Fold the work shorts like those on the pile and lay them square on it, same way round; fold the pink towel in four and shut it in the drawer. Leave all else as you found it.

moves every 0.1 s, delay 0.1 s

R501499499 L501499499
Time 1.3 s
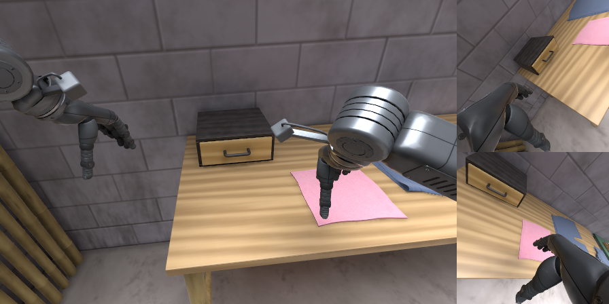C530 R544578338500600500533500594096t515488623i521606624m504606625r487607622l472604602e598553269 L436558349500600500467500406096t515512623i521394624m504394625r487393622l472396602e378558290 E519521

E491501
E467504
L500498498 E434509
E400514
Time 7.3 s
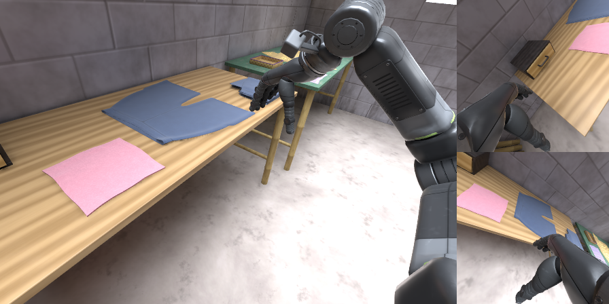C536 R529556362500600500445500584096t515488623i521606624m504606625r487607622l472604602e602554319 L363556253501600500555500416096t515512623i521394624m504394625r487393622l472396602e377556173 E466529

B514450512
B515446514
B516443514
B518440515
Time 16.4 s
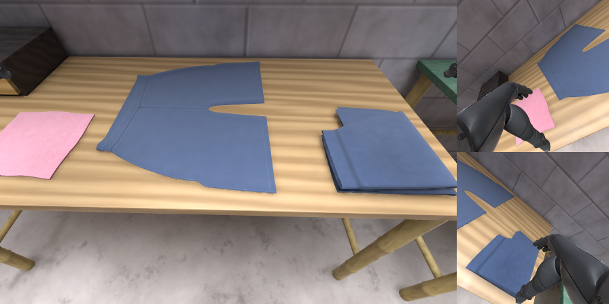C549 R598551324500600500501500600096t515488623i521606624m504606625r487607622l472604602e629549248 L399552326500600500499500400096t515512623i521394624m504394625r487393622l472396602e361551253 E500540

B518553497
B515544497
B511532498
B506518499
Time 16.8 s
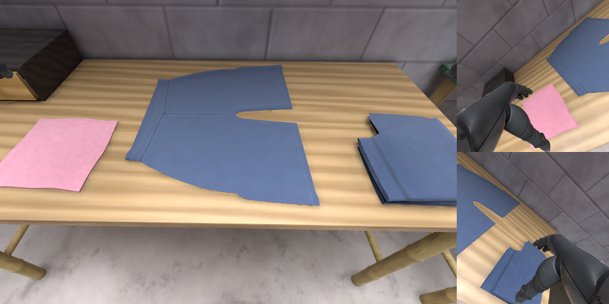C549 R599551323501600500501500600096t515488623i521606624m504606625r487607622l472604602e633549246 L400552326501600499499499400096t515512623i521394624m504394625r487393622l472396602e364551252 E500540

hold
hold
hold
hold
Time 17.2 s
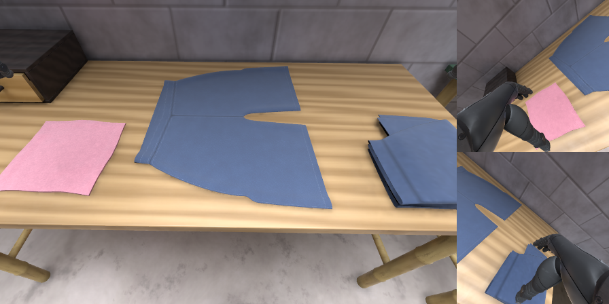C549 R599551323500600500501500600096t515488623i521606624m504606625r487607622l472604602e632549246 L401551326500600500499500400096t515512623i521394624m504394625r487393622l472396602e364551252 E500540

hold
hold
hold
hold
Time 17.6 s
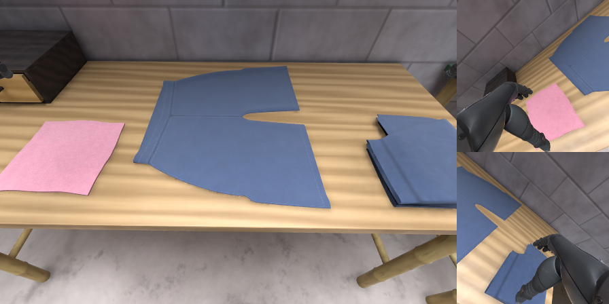C549 R598551323500600500501500600096t515488623i521606624m504606625r487607622l472604602e633549246 L400551326500600500499500400096t515512623i521394624m504394625r487393622l472396602e364551252 E500540

R496505498t500502501i500498501m500497500r500497500l500498501 L506504500500501500500t500498501i500502501m500503500r500503500l500502501
R490510497t500508501i500492501m500492500r500492500l500494503 L510510502500502500500t500492501i500508501m500508500r500508500l500506503
R485515496t500511501i500489501m500488500r500488500l500492504 L514515504500503500500t500489501i500511501m500512500r500512500l500508504
R483516495t500512500i500487500m500488500r500488500 L516516505500503500500t500488500i500513500m500512500r500512500
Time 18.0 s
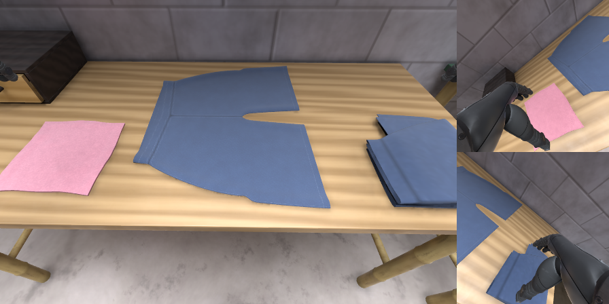C549 R596554323500600500501500600092t515493624i521600626m504601625r488601622l472600604e633550245 L403554327500600499497499400092t515507624i521400626m504399625r488399622l472400604e364552252 E500540

R481519495t500512500i500489500m500488500r500488500l500495502 L519519505500503500500t500488500i500511500m500512500r500512500l500505502
R480520495t500513500i500488500m500488500r500488500l501493503 L521521505500503500500t500487500i500512500m500512500r500512500l501507503
R478523494t500513500i500488500m500488500r500488500l501489503 L522522506500504500500t500487500i500512500m500512500r500512500l501511503
R476524494t500505500i500498500m500499500r500495500l500490502 L523523506501504500500t500494500i500502500m500501500r500505500l500510502
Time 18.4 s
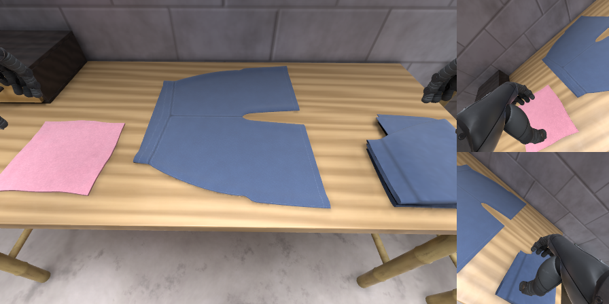C549 R588562321500600500501500600061t515509624i521584626m504585625r488585622l472592608e633551244 L410562329500600499493499400061t515491624i521416626m504415625r488415622l472408608e365555254 E500540

R475526494t501518498i500492499m500496499r500495500l500491500 L525525507501504500500t501481498i500508499m500504499r500505500l500509500
R474526494t500502500i500497500m500496500l500498500 L526526507500505500500t500498500i500503500m500504500l500502500
R473527493t500508499i500493499l500497500 L527527507500505500500t500492499i500507499l500503500
R473527493t499495501i500501501 L526527507500505500500t499506501i500499501
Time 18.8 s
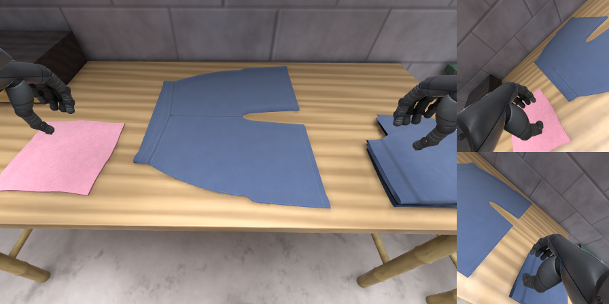C549 R578573319500600500501500600043t516520624i521577625m504579625r488579622l473583609e632554246 L420573332500600499486499401043t516479624i521423625m504421625r488421622l473417609e367558259 E500540

R473528493500501500500i500501500 L527528508501505500500i500499500
R473528493 L527528508500505499500
R473527493t500498500 L526527507500504499500
R473527493 L526526507500504500500e508510513
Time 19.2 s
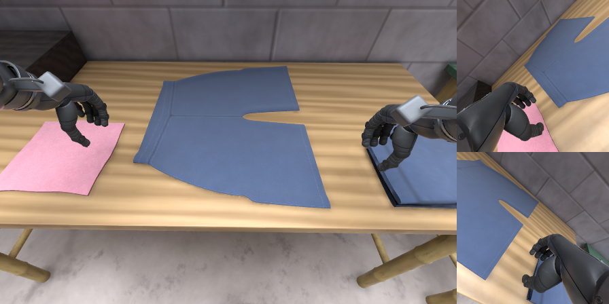C549 R567584317500600500502500600046t515517625i521577625m504578625r488578622l473580609e631557251 L431584335500600499480499402046t515483625i521423625m504422625r488421622l472420609e370563264 E500540

R474526494 L525526506501504500500
R476525494 L524524506501504500500
R477523493e491509518 L522523506500504500500
R478521494 L521521506500504500500
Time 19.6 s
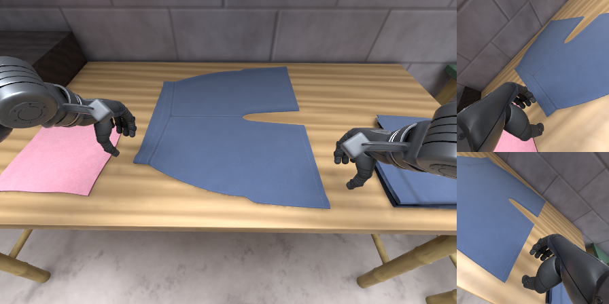C549 R557595315500600500502500600047t515516624i521577625m504578625r488578622l473580609e627562259 L441595338500600500474500403046t515484625i521423625m504422625r488421622l472420609e374568270 E500540

R480519495 L519519505500504500500
R483517495 L518517504501503500500
R485515495 L515514503501502500500
R487513496 L513513503500502500500
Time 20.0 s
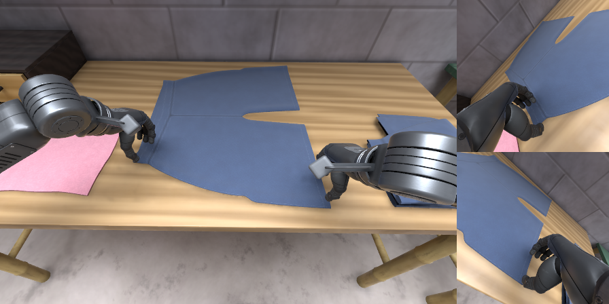C549 R549603313500600500502500600047t515516624i521577625m504578625r488578622l472580609e623566265 L449603340500600500470500405046t515484625i521423625m504422625r488421622l472420609e378572273 E500540

R492508497 L508507502
L503502500
hold
hold
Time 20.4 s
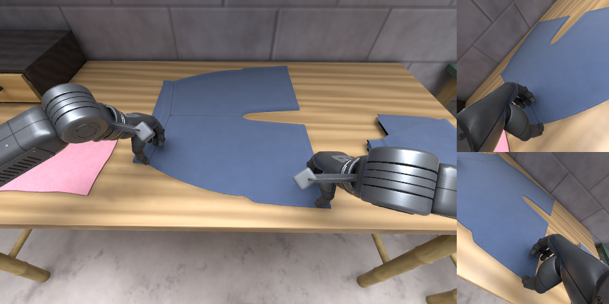C549 R546606312500600500502500600047t515516624i521577625m504578625r488578622l472580609e622568266 L452606341500600499468499405046t515484625i521423625m504422625r488421622l472420609e380574274 E500540

hold
hold
hold
L500498499
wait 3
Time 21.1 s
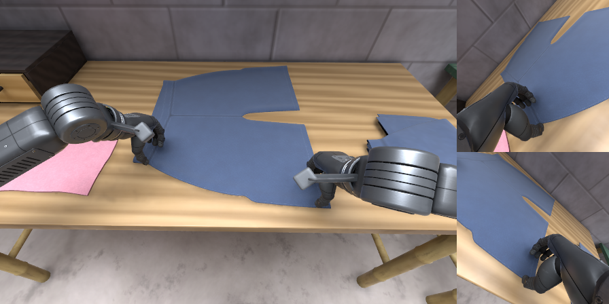C549 R546606312500600500502500600047t515516624i521577625m504578625r488578622l472580609e622568266 L452605341500600500468499405046t515484625i521423625m504422625r488421622l472420609e380574275 E500540

R499502499 L500501499
R499504499 L500504499
R500507499 L499507499
R500508499 L499508499
R500509499 L500509499
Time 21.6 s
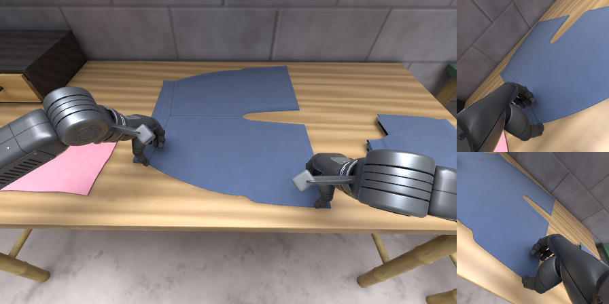C549 R546608312500600500502500600047t515516624i521577625m504578625r488578622l472580609e622569266 L451608341500600500468499405046t515484625i521423625m504422625r488421622l472420609e380575274 E500540

R500509499 L500509499
R500508499 L500508500
R500506499 L500506499
R500503500 L500503499
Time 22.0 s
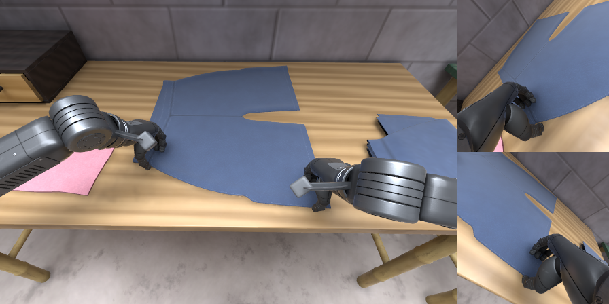C549 R546612312500600500502500600047t515516624i521577625m504578625r488578622l472580609e622571265 L451611341500600500468499405046t515484625i521423625m504422625r488421622l472420609e380576273 E500540

L500501499
hold
hold
hold
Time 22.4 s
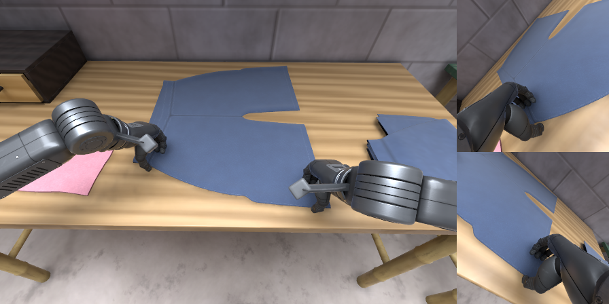C549 R546612313500600500502500600046t515516624i521577625m504578625r488578622l472580609e622571265 L451612341500600499468499405046t515484625i521423625m504422625r488421622l472420609e380576273 E500540

R500501499 L500500499
R500502499 L500501499
R500503499 L500503499
R500504499
L500502499
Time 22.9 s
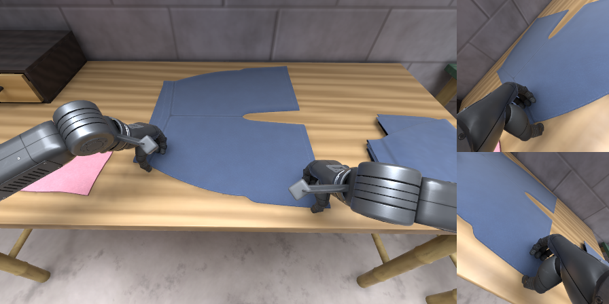C549 R546613313500600501502499600046t515516624i521577625m504577625r488578622l472580609e622571265 L451613341500600500468500405046t515484625i521423625m504422625r488421622l472420609e380577273 E500540

Ri500501501 L500502499500500500500
Ri500502501m500501501
hold
Rm500502501
Rt500505500i500495500m500496500r500495500l500496500 Lt500495500i500504501m500504501r500505500l500504500
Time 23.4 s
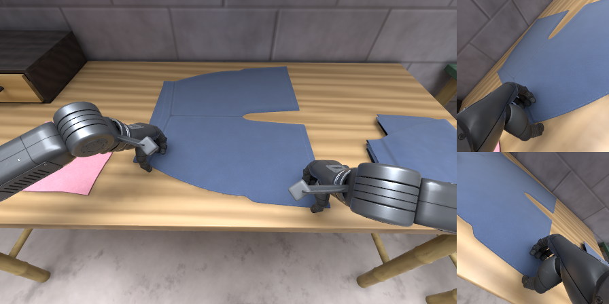C549 R546613313500600501502499600046t515516624i521577625m504577625r488578622l472580609e622571265 L451613341500600501468501405046t515484625i521423625m504422625r488421622l472420609e379577273 E500540

Li500504500m500505500
Rt500505500i500495500m500495500r500495500l500496500 Lt500495500i500505500r500505500l500504500
Rt500504500i500494500m500495500r500495500l500496500 Lt500495500i500506500m500505500r500505500l500504500
Rt500504500r500495500l500496500 Lt500495500m500505500r500505500l500504500
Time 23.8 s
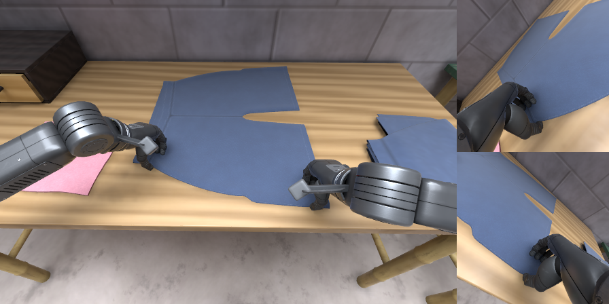C549 R546613313500600502502498600037t515521624i521573626m504573625r488572622l472575609e622571265 L451613342500600501468501405037t515478625i521426626m504426625r488427622l472425609e379577273 E500540

Rt500504500i500494500m500495500r500495500l500496500 L500501498t500495500i500506500m500505500r500505500l500504500
Rt500504500i500494500m500495500r500495500l500495500 Lt500495500i500507500m500505500r500505500l500505500
Rt500504500i500494500m500495500r500495500l500495500 Lt500495500i500507500m500505500r500505500l500505500
Rt500505500i500493500m500495500r500495500l500495500 Lt500495500i500508500m500505500r500505500l500505500
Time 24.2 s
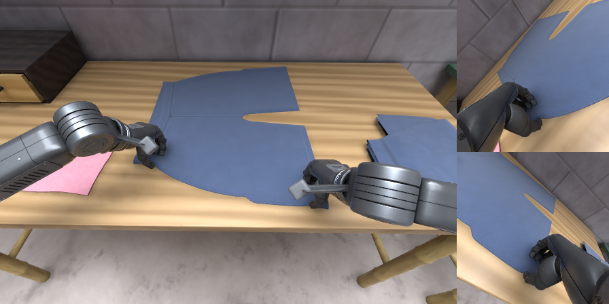C549 R546613313500600502502498600028t515526625i521569626m504569625r488566622l472569609e622571265 L452613342500600501468501405026t515473625i521431626m504432625r488434622l472431609e380577273 E500540

Rt500505500i500498499m500495500r500495500l500495500 Lt500495500i500509499m500505500r500505500l500505500
Rt500505500m500495500r500495500l500495500 Lt500495500i500510499m500505500r500505500l500505500
Rt500505500m500495500r500495500l500494500 Lt499494500i500509499m500505500r500505500l500506500
Rt500506500m500495500r500495500l500494500 Lt499494500i500508499m500505500r500505500l500506500
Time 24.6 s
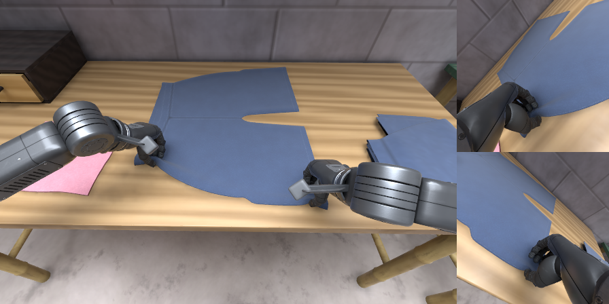C549 R546613313500600501502499600021t515530625i521568625m504564625r488560622l472563609e622571265 L452613342500600501468501405014t516467625i521438626m504438625r488440622l472437609e380577273 E500540

Rt500506500i500501500m500500499r500494500l500494500 Lt499494500i500509499m500505500r500505500l500506500
Rt500506500m500501500r500494500l500494500 Lt500494499i500508499m500505500r500505500l500506500
Rt500507499r500494500l500494500 Lt500493499i499508499m500505500r500505500l500506500
Rt500507499r500494500l500494500 Lt500493500i499502499m500506500r500506500l501506500
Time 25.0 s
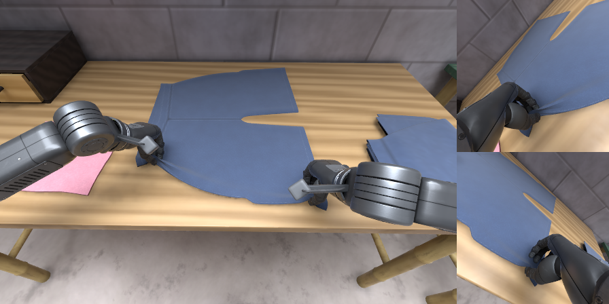C549 R546613313500600501502499600018t515534625i521570625m504565625r488553622l472555610e622571266 L452613342500600501468501405002t515461625i522444627m504443626r488446622l472445610e380577273 E500540

Rt500508499r500494500l501494500 Lm500506500r500506500l501506500
Lt500493499m500507499r500505500
Rt500506499i500501500 Lt500489496i500509498m500504498
Rt500510496i500496499m500497499r500514499l499510500 Lt502470488i499519494m500510495
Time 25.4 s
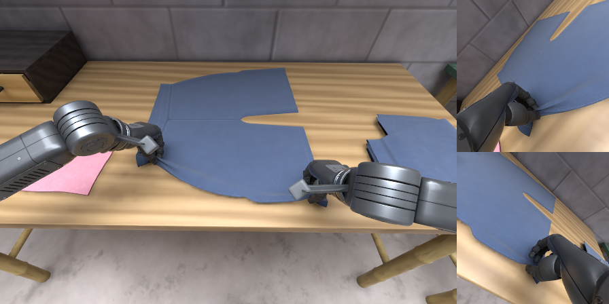C549 R546613313500600501502499600013t515539625i521570625m504565625r488547622l473549610e622571266 L452613342500600501468501405000t515460626i521444626m504445627r487451623l473451610e380577274 E500540

Rt503525489i500487497m500493498l500514500 L499503499t505456477i498527489m501514493r500502499
Rt505537479i499479494m500489496 Lt506452473i497528487m501515493
Rt505536477i499478493m500489496 Li497529486m501515492
Rt505528481
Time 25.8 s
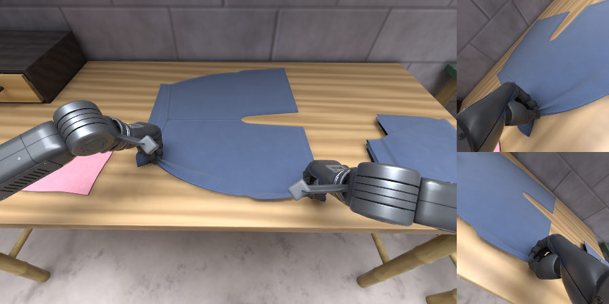C549 R546613313500600501502499600000t516553620i521566625m503562624r487561621l473563610e622571265 L452613342500600500468500405000t516459626i521445627m504447626r487452622l473451610e380577274 E500540

Lt506452473
Lt504452472
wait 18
R501502499 L499502499
R501494501 L499497500
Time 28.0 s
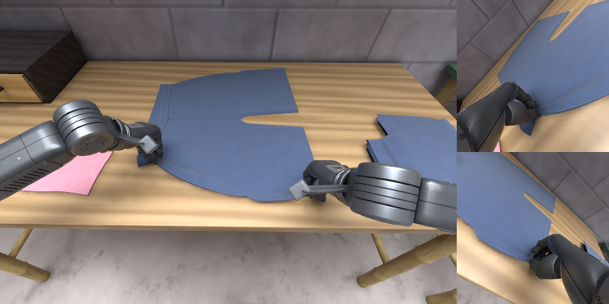C549 R546613313500600501502499600000t516553620i521567625m503561624r487561621l473563610e622571265 L452613342500600500468500405000t518459626i522445627m509447626r487453622l473451610e380577274 E500540

R501486502 L500490502
R500479503 L500484503500499500500
R500477503 L500481503e501490505
R500477503 L500481502500498500500
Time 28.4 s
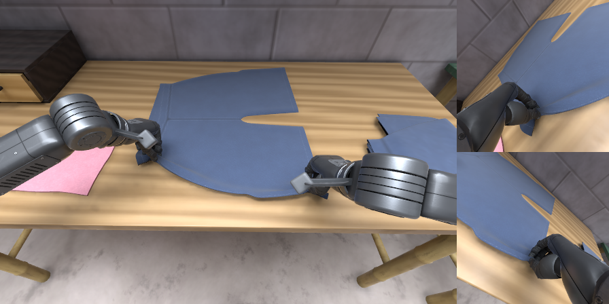C550 R546607313500600500502500600000t516554619i521567625m503561624r487561621l473563610e622569266 L451609342500600500469500405000t518459626i522445627m509447626r487453622l473451610e380575274 E500540

R500477503 L500481502
R500477503 L500482502
R500478502 L500483503500499500500
R500485501 L499488502
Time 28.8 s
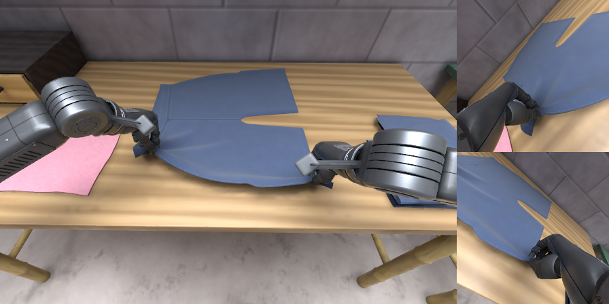C549 R546599315500600500502500600000t516554619i521567625m503561624r487561621l473563610e621565269 L452602343500600500470500405000t518459626i522445627m509447626r487453622l473451610e381572277 E500540

hold
hold
L500499499
hold
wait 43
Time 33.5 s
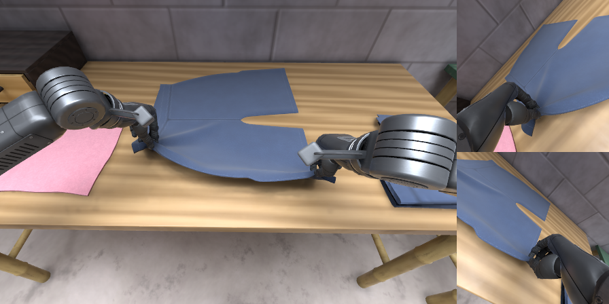C549 R546597315500600500502500600000t516554619i521567625m503561624r487561621l473563610e621565269 L452600344500600500471500404000t518459626i522445627m509447626r487453622l473451610e381571277 E500540

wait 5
R500490499e500492502 L500496496
R500481498 L500494494500499500500
R500478498 L499491494
R500481498 L499490495500499500500
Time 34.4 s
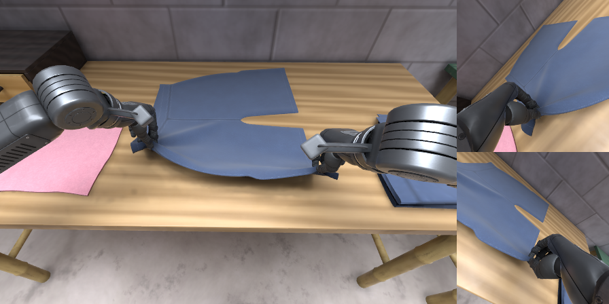C549 R546591315500600500502500600000t516554619i521567625m503561624r487561621l473563610e621561270 L451598342500600500472500404000t518459626i522445627m509447626r487453622l473451610e381571277 E500540

R500482499 L500489496500499500500
R500483498 L500489496
R500483498 L500489495500499500500
R500484498 L500489495500498500500
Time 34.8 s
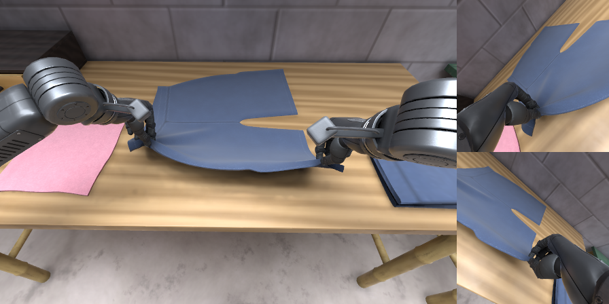C549 R546585315500600500502500600000t516554619i521567625m503561624r487561621l473563610e620559272 L451594341500600500473500404000t518459626i522445627m509447626r487453622l473451610e381569277 E500540

R500484498 L500489495
R500484497 L500489495500499500500
R500484498 L500489495500499500500
R500484498 L500489495
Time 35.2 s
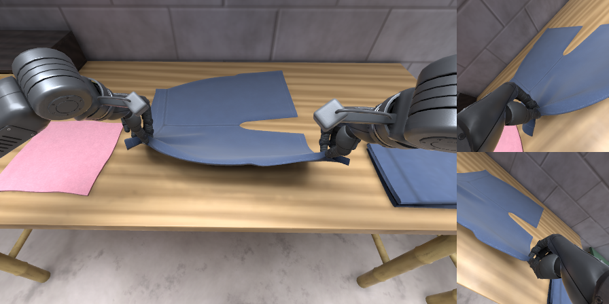C549 R546579314500600500502500600000t516554619i521567625m503561624r487561621l473563610e619556273 L451591339500600500475500403000t517459626i522445627m509447626r487453622l473451610e381568278 E500540

R500484498 L500489494500499500500
R500485498 L500490494500499500500
R500485498 L500490494500498500500
R500485498 L500490495
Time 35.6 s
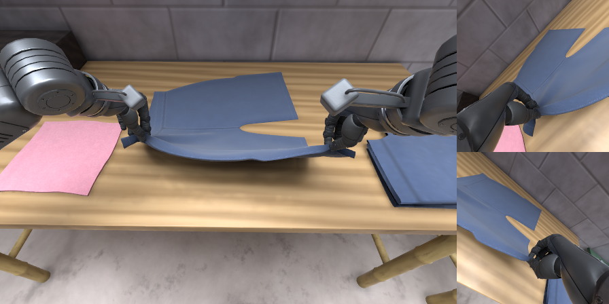C549 R546573314500600500502500600000t516554619i521567625m503561624r487561621l473563610e618553274 L451587337500600500477500403000t517459626i522445627m509447626r487453622l473451610e380566278 E500540

R500486498e501489500 L500490494
R500486498e500488500 L500491494500499501500
R500486498e500486499 L500491493
R500487498e500488499 L500491494500499500500
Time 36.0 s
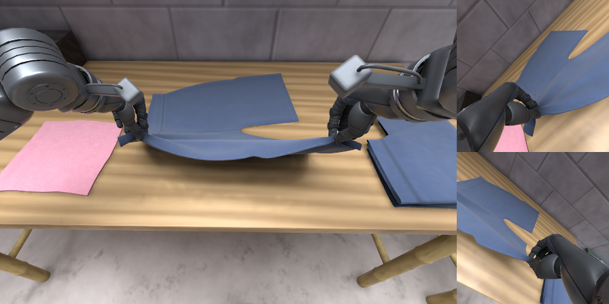C549 R546568314500600500502500600000t516554619i521567625m503561624r487561621l473563610e618549274 L451583335500600500478500402000t517459626i522445627m509447626r487453622l473451610e381565278 E500540

R500487498e500486498 L499491494500498500500
R500487498e500487498 L500491493
R500487497e501489498 L500491493500499500500
R500488498e500489498 L500492494
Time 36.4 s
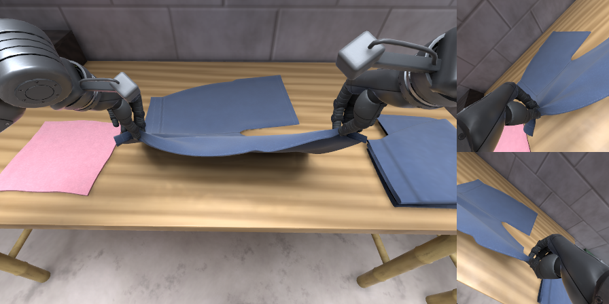C549 R546563313500600500502500600000t516554619i521567625m503561624r487561621l473563610e618543273 L451580333500600500480500402000t517459626i522445627m509447626r487453622l473451610e380563279 E500540

R500492498e501495499 L499495496500499500500
Ri499480493e500498500 L500497497
hold
hold
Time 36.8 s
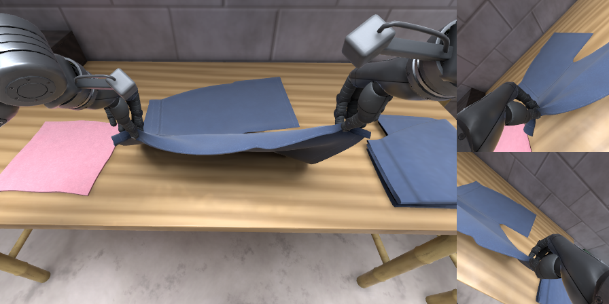C550 R546561313500600500502500600000t516554619i520567625m503561624r487561621l473563610e618542273 L451579332500600500481500402000t517459626i522445627m509447626r487453622l473451610e380563279 E500540

Rt505525483
hold
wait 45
R501494507 L499496502501499500500
R501488516 L499494506501498500500
